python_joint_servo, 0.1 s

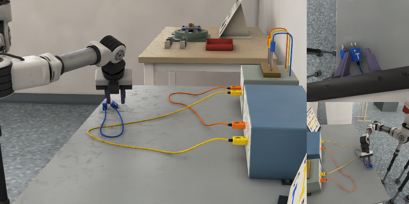R joints 67 82 -91 127 -73 69 -45, 596 98 34, -12 55 -83, 98 19 -1, 35. Torso joints 568. Camera 974 -1332 452, -17 95 -28, 99 17 -2
arm.servo_j([1.177, 1.437, -1.590, 2.219, -1.274, 1.204, -0.785])
arm.gripper.move(0.035)
torso.move(0.568)

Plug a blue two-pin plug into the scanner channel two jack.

arm.servo_j([1.189, 1.425, -1.617, 2.226, -1.298, 1.193, -0.796])
